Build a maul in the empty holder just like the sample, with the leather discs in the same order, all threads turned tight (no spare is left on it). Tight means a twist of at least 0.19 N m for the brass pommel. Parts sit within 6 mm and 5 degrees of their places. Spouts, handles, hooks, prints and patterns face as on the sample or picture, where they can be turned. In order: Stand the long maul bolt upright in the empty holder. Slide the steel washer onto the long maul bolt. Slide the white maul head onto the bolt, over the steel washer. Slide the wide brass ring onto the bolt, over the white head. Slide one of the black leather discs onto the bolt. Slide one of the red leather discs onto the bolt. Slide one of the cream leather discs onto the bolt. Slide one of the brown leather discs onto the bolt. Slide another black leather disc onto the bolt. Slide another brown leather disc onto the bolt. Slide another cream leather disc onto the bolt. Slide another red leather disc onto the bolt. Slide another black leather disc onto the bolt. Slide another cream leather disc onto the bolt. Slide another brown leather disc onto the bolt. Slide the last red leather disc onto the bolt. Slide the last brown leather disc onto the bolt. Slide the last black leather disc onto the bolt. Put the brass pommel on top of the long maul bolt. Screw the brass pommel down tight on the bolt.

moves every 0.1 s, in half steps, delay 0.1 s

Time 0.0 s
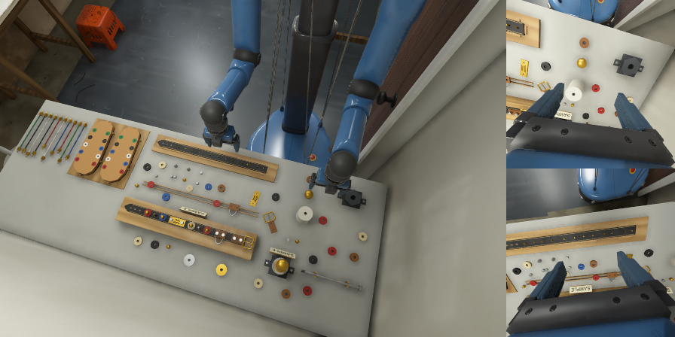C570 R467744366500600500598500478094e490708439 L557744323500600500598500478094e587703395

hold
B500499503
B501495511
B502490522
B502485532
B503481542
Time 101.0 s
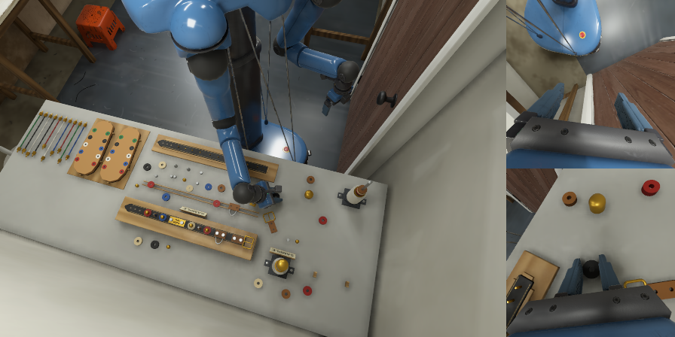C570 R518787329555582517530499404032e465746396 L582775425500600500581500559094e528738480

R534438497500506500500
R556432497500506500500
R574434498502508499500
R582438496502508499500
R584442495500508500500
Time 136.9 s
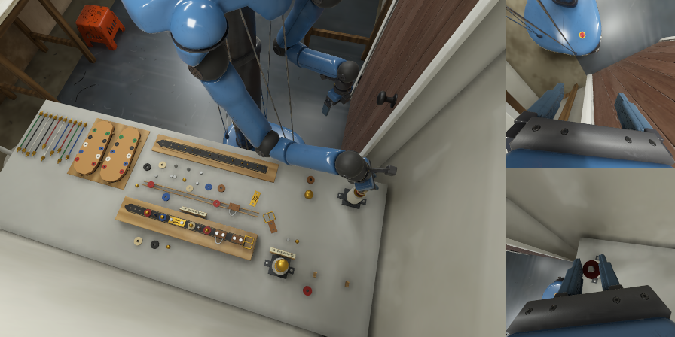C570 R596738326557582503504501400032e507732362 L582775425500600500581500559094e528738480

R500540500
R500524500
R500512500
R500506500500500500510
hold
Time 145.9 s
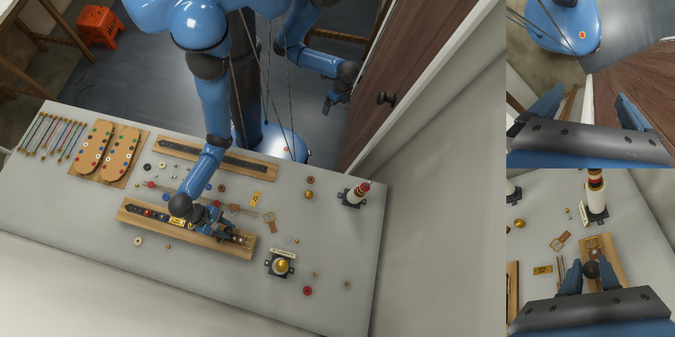C570 R476761289558578476463500407031e463745375 L582775425500600500581500559094e528738480

R597472531501490497500
R597472531501490497500
R597470531500490500500
R597470531500490500500
R598470533500490500500
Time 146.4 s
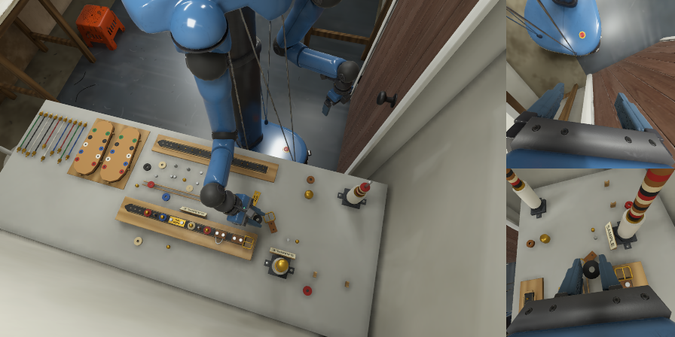C570 R503753299560578482471500404031e467745379 L582775425500600500581500559094e528738480

R598468533500490500500
R597466531501490502500
R596466529501490502500
R596468529500488500500
R598466528500488500500
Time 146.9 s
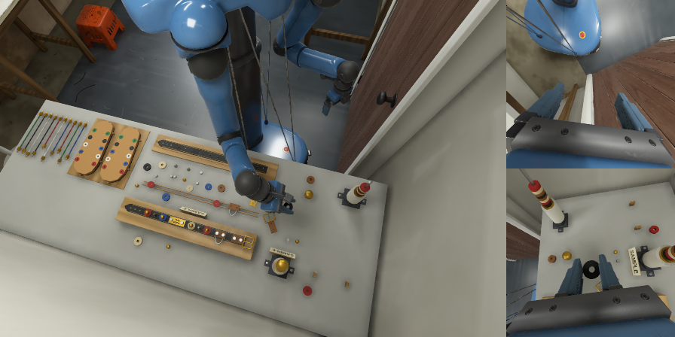C570 R530744308560579487480500402031e472745376 L582775425500600500581500559094e528738480

R598466528501490502500
R597466527501492502500
R596464525500490500500
R598464524500490500500
R598466524501490502500
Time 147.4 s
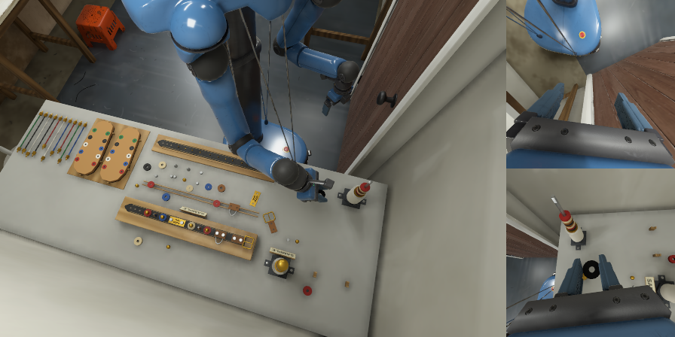C570 R556735316560580493490500401031e485741367 L582775425500600500581500559094e528738480

R597468522501490502500
R599468521501492502500
R599472521500492500500
R594478521500490500500
R577494516501490502500
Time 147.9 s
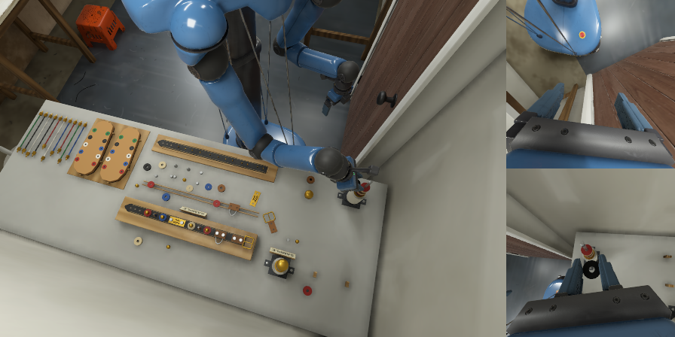C570 R584726323558581499498500400031e504733360 L582775425500600500581500559094e528738480

R556510511499492503500
R529520504
R506520499499500498500
R497514499
hold
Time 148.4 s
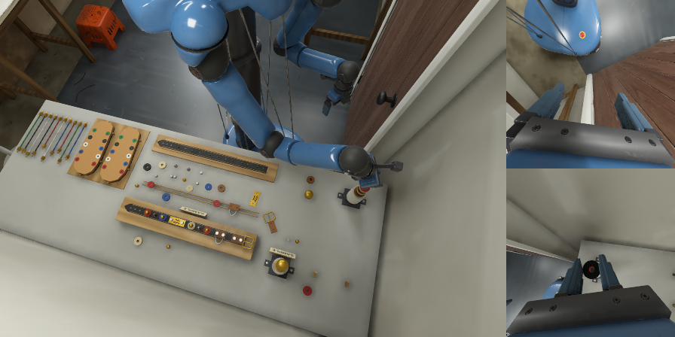C570 R597729326557582502504500400031e511729360 L582775425500600500581500559094e528738480

hold
hold
hold
R499500503
R499502503
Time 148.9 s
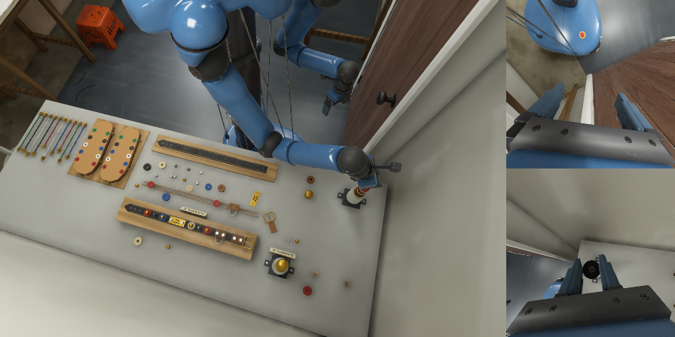C570 R597730325557582502504500400031e510730360 L582775425500600500581500559094e528738480

R498506501
R500510500
R500516500
R500528500
R500548500
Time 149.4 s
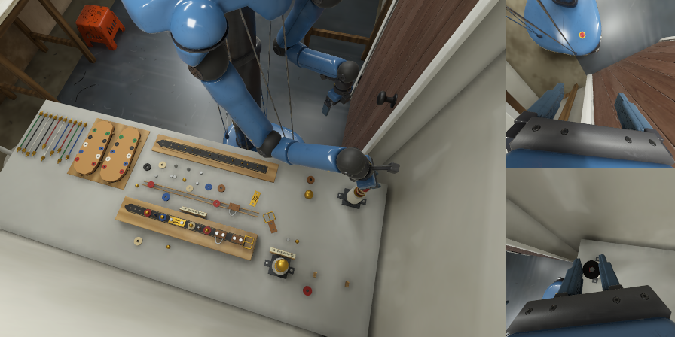C570 R596733326557582502504500400031e509731361 L582775425500600500581500559094e528738480

R500560500
R500552500
R500536500
R500520500
R498508501501500502510
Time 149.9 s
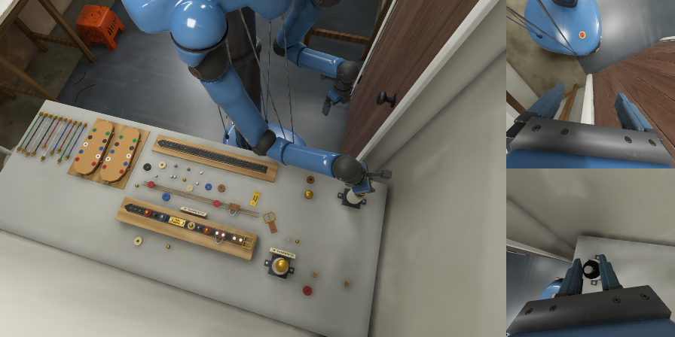C570 R597745326557582502504500400031e504734364 L582775425500600500581500559094e528738480

hold
R500500500
hold
hold
hold
R494496501
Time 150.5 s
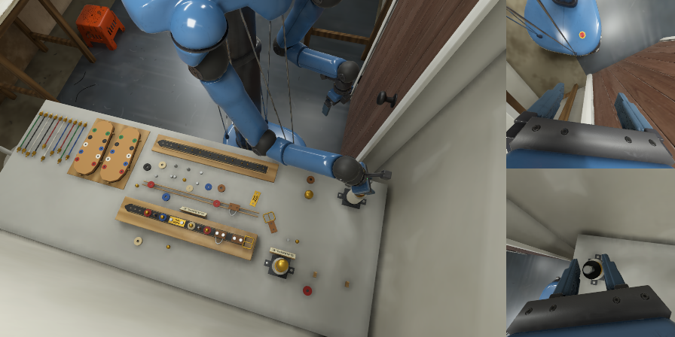C570 R596746326557582502504500400041e504734364 L582775425500600500581500559094e528738480

R485494501
R471490500
R464486499
R471488499
R481492498
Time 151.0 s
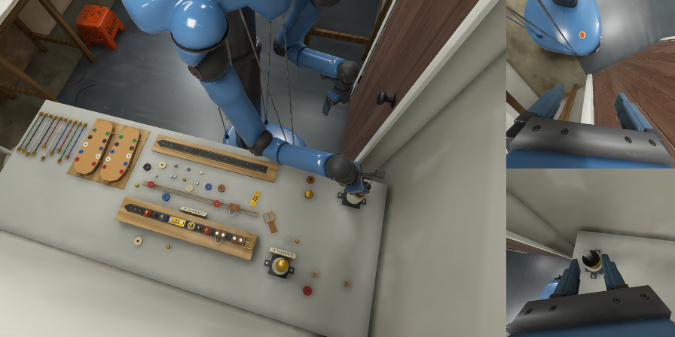C570 R590744326557582502504500400041e501736365 L582775425500600500581500559094e528738480

R491496500500498500500
hold
R500500500
hold
L500498500
R500490500e500492500 L500490500e501490502
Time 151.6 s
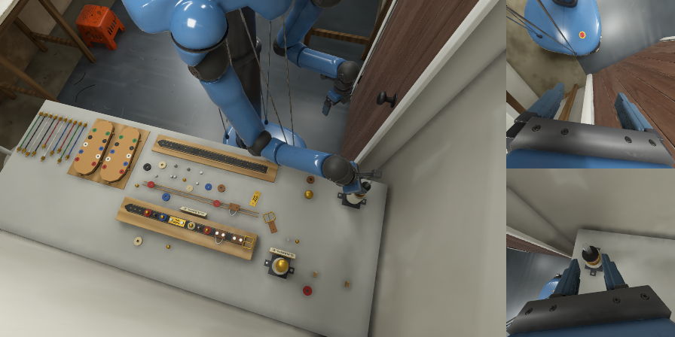C570 R589743325557582503504500400041e500736365 L582775425500600500581500559094e528738480

R500474500e500476500 L500474500e501474502
R500460500e500462500 L500460500e501462502
R500450500e502456499 L498450501e502458499
R500446500e504456498 L498448501e504460498
R498454501e502458499 L500454500e502460499
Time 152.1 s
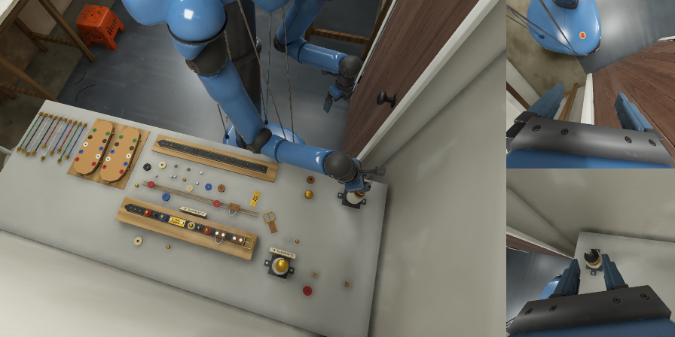C570 R589736325557582503504500400041e501729364 L582769425500600500581500559094e528731480

R498462501e498460501 L502460499e500460500
R500462500e498460501 L500462500e500458500
R500468500e497462504 L500468500e499458503
R500482500e495474504 L500482500e497468504
hold
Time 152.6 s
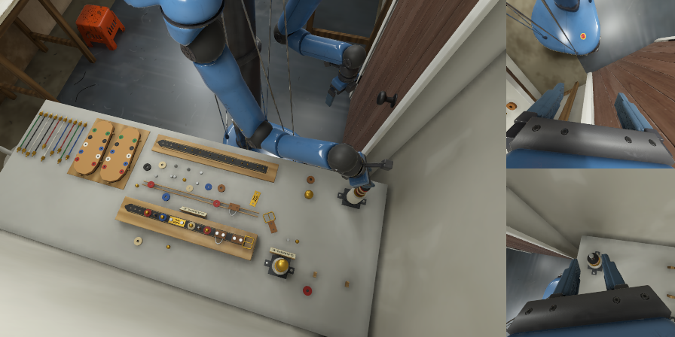C570 R588723325557582503504500400041e501717365 L582756425500600500581500559094e528719480

R500500500
L500500500
hold
R500498500500500500503
R494504501
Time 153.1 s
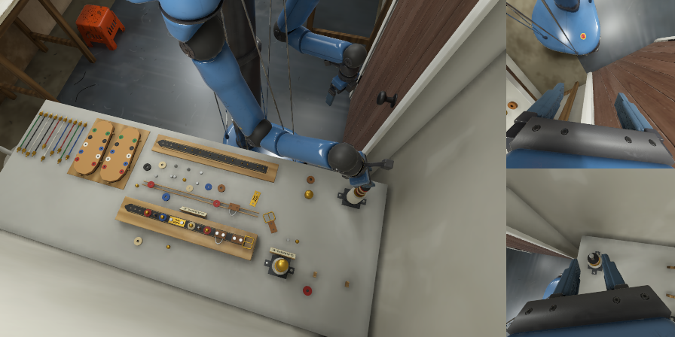C570 R588723325557582503504500400041e500716365 L582755425500600500581500559094e528718480

R482514500501496502500
R463530498500492504500
R445546496498486505500
R430560494499482507500
R420566494500480509500
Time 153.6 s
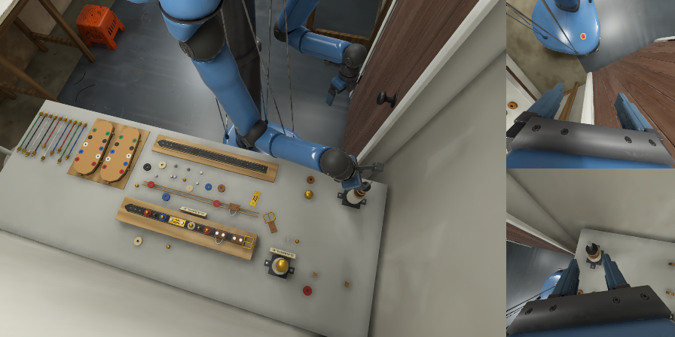C570 R581730325555584506511500401044e495718366 L582755425500600500581500559094e528718480

R416568496498480510500
R416568496498480510500
R413566495498478510500
R412564496498478510500
R412560496497478508500
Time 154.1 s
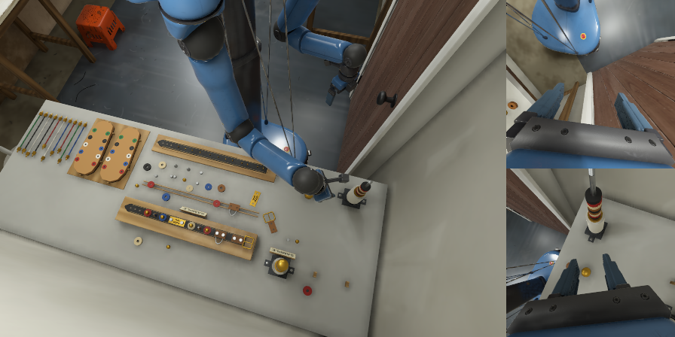C570 R558748323545588514530500405044e482723372 L582755425500600500581500559094e528718480

R409558495495478509500
R405556497495476509500
R403554498495474509500
R403550498495474509500
R402546498495474509500
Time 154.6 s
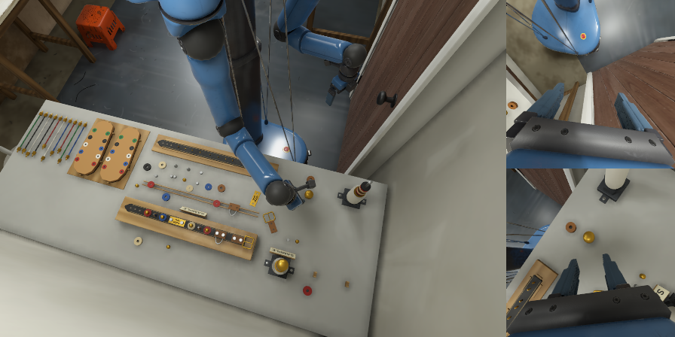C570 R532764321535592520550500414044e473725378 L582755425500600500581500559094e528718480

R400542499495474509500
R398538500493474508500
R396536501493474508500
R397532503495472507500
R395530504495472507500
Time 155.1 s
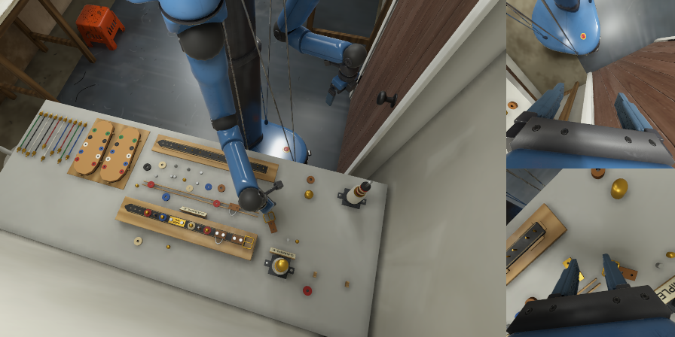C570 R504776321523595522570500429044e469726384 L582755425500600500581500559094e528718480

R393526505494472505500
R394524506494470505500
R393522509494470505500
R393518514495472504500
R395514517497472504500
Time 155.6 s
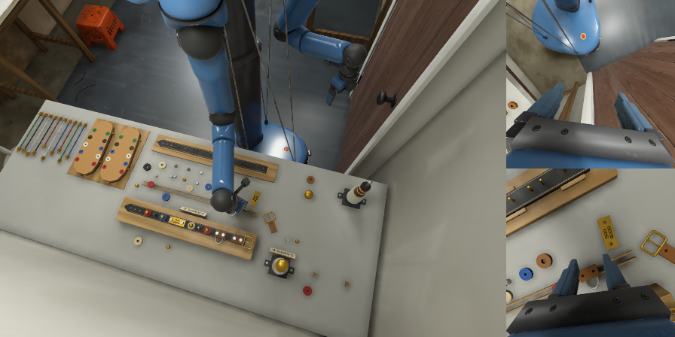C570 R475783322514597522587499450044e467726389 L582755425500600500581500559094e528718480

R394512520497470504500
R393508523498470501500
R395504526501472502500
R398502532503472501500
R398498538504472500500
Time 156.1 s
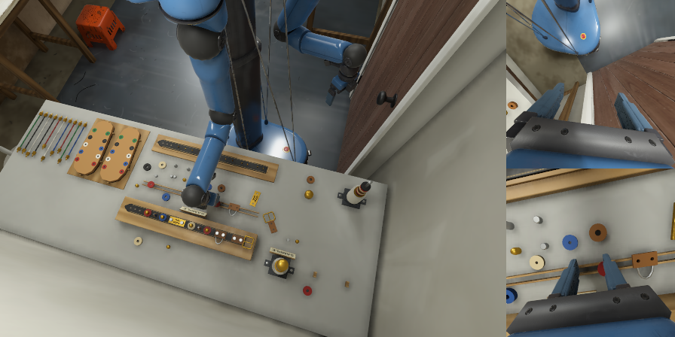C570 R447786329507597524597499475044e467726390 L582755425500600500581500559094e528718480

R399492544505472502500
R403488551510474502500
R408486558512474503500
R410484563514476502500
R412482567517476503500
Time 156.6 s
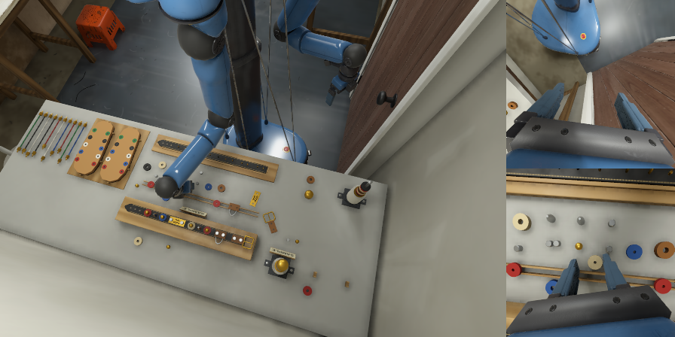C570 R420785342501595532600499500044e466726388 L582755425500600500581500559094e528718480

R415480572520476504500
R419482577520478506500
R425486574523480507500
R435494569523480507500
R455504549519484507500
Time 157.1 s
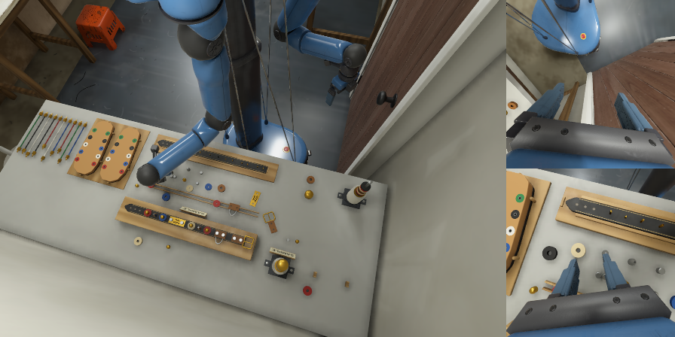C570 R398781362491587548598499521044e463726386 L582755425500600500581500559094e528718480

R475512526512490506500
R488510508506494504500
hold
hold
hold
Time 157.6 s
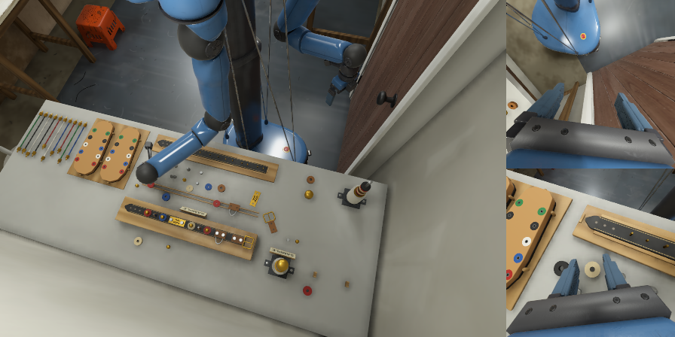C570 R391783369484582555596499529044e463726386 L582755425500600500581500559094e528718480

hold
R498510501
R498522501
R498526501
R500526500
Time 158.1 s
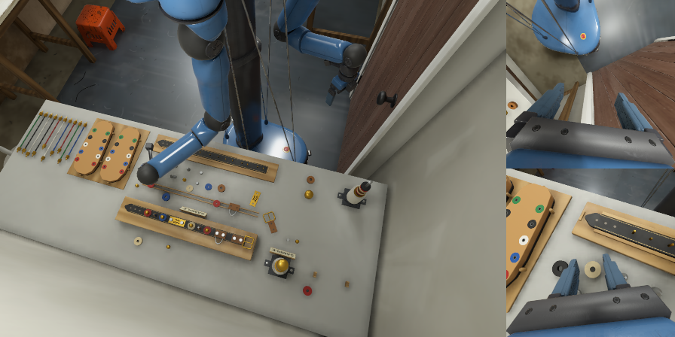C570 R391786369483582555596500529044e463726386 L582755425500600500581500559094e528718480

R500518500
hold
hold
R500500500500500500479
hold
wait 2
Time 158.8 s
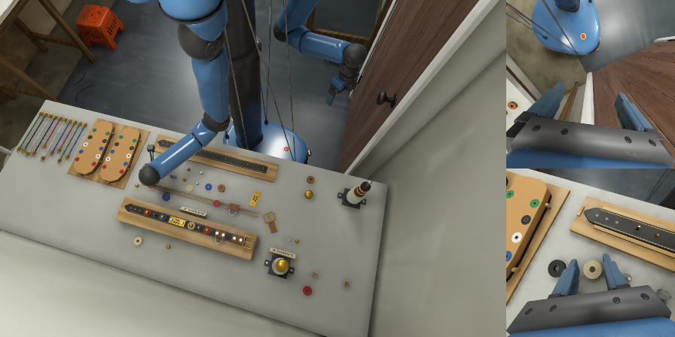C570 R391789369483582555596500529044e462726385 L582755425500600500581500559094e528718480

hold
hold
hold
hold
R500490500
R503478496501498502500
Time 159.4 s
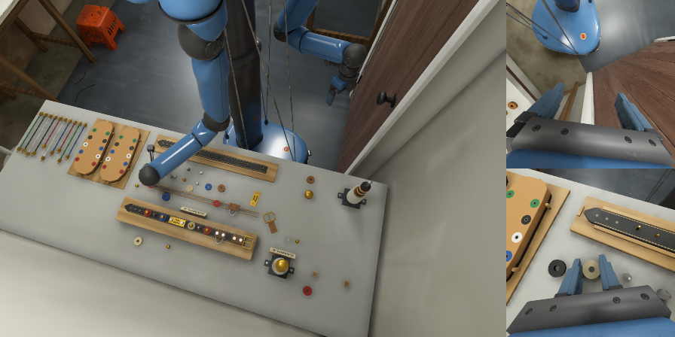C570 R391789369483582555596500529032e462726385 L582755425500600500581500559094e528718480

R512472483501488502500
R521474465501476502500
R538482442503468501500
R557492424503466501500
R567498417502466499500
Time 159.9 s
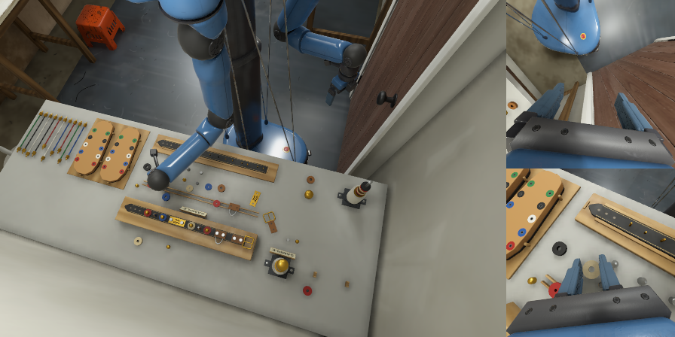C570 R397783359472581552588501547032e466726388 L582755425500600500581500559094e528718480

R572504419502466499500
R576506423500464500500
R581508428500464500500
R585506432500464500500
R590504437499464498500
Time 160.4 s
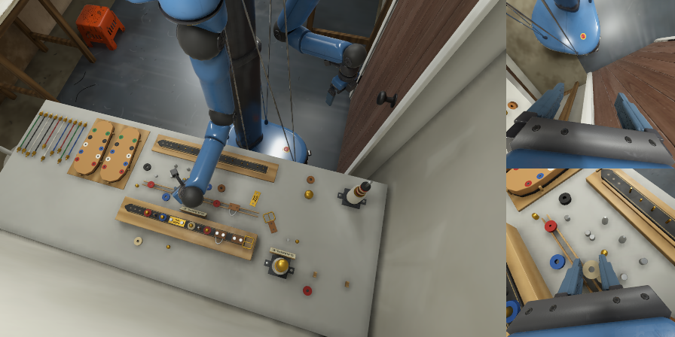C570 R418784338455579541567501574032e467726390 L582755425500600500581500559094e528718480

R591504445499462498500
R591502450500462500500
R593500458500462500500
R595498463499464498500
R595496467501464497500
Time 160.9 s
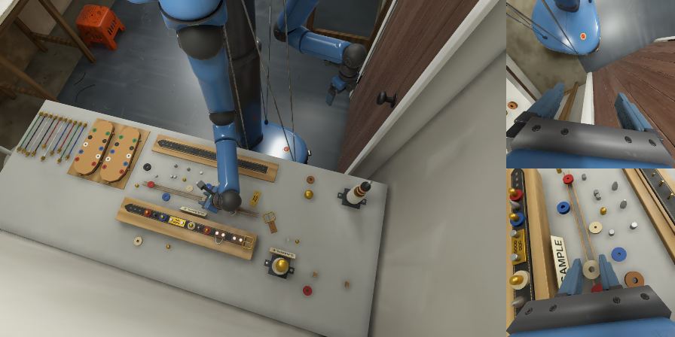C570 R444784325443579522537501593032e467726390 L582755425500600500581500559094e528718480

R597492471501462497500
R597490476499462498500
R596490478499462498500
R598488482500462500500
R599484484502462499500
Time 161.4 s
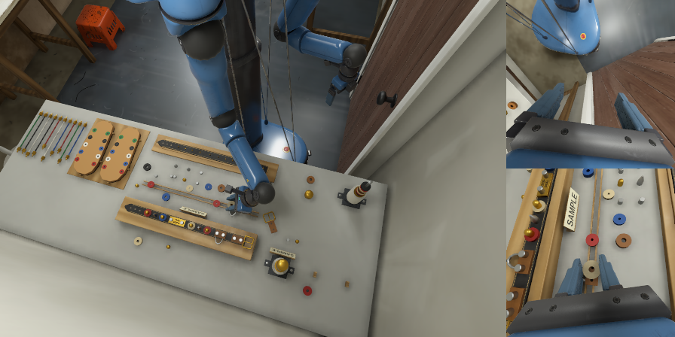C570 R471781318439579500501501600032e468726388 L582755425500600500581500559094e528718480

R600482485501462497500
R601480489501462497500
R602476491499462498500
R603474493500462500500
R603472493502462499500
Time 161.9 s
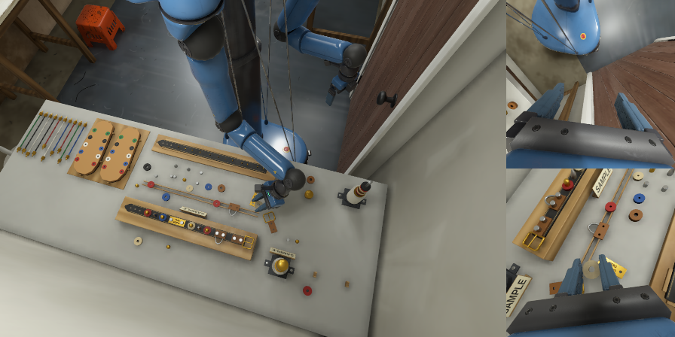C570 R498776316443579479466501594032e473726384 L582755425500600500581500559094e528718480

R602468495501462497500
R604464499501462497500
R602460500502464499500
R601456502502464499500
R601452502499464498500
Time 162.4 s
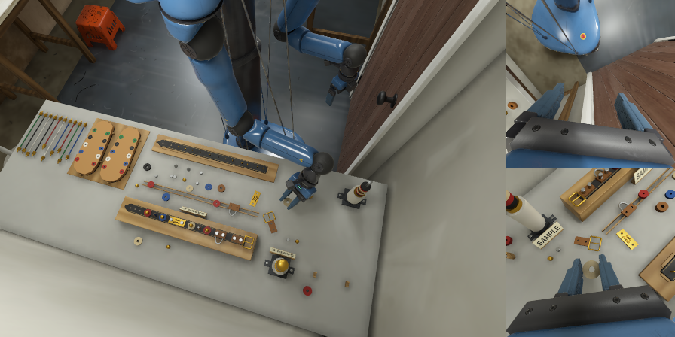C570 R527766316454580461435500576032e483724379 L582755425500600500581500559094e528718480

R601448502499464498500
R599446503502464499500
R597444507502464499500
R595442508502466499500
R595438508502466499500
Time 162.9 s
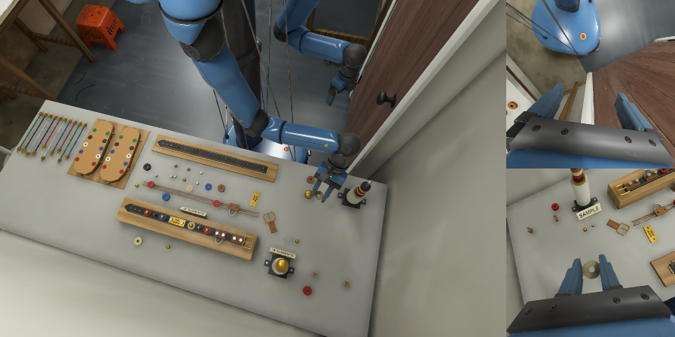C570 R552753317469581449415500552032e497720377 L582755425500600500581500559094e528718480

R593436509501466497500
R591436509501466497500
R591436509502466499500
R592436511502464499500
R587442511500464500500
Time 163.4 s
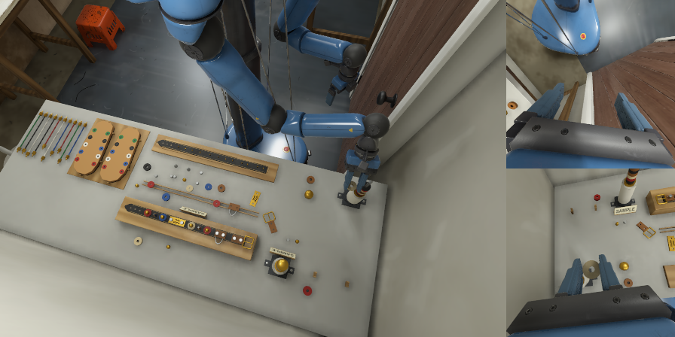C570 R580733320489582443402500519032e512713376 L582755425500600500581500559094e528718480

R570464511500470500500
R548486508501476497500
R524506504501486497500
R506516499500494500500
R500514500
